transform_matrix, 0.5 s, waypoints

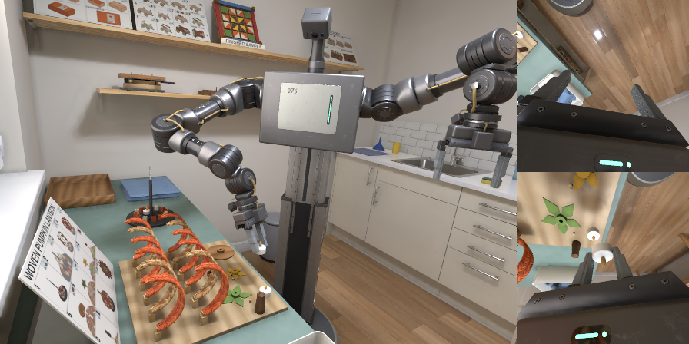R 424 -61 147, 12 40 -91, -96 29 0, 34. L 430 430 441, 0 0 -100, 0 100 0, 110. Base. Camera 1218 153 598, -93 -27 -25, -30 95 7
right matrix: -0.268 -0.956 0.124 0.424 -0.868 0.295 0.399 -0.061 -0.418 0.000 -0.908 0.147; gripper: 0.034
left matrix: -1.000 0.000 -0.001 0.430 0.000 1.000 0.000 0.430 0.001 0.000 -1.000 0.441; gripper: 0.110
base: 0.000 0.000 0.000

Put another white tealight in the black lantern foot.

right matrix: -0.689 -0.691 0.221 0.399 -0.650 0.723 0.235 -0.186 -0.322 0.018 -0.947 0.205; gripper: 0.024
left matrix: -1.000 0.000 0.001 0.430 0.000 1.000 0.000 0.430 -0.001 0.000 -1.000 0.441
